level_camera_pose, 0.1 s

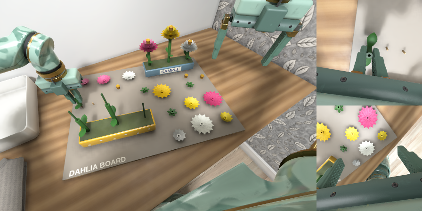R 206 193 293, 0 100 -1, 97 -1 -24, 110. L -308 387 308, 0 100 0, 97 0 26, 12. Base. Head -24 54. Camera 1225, 0 81 59, 100 0 0
R551548323500600499597499476110 L423597327500600500597500526012 B500500500 E500500

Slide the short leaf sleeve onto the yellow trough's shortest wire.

R552548323 L428589326500600500597500526010 E501500
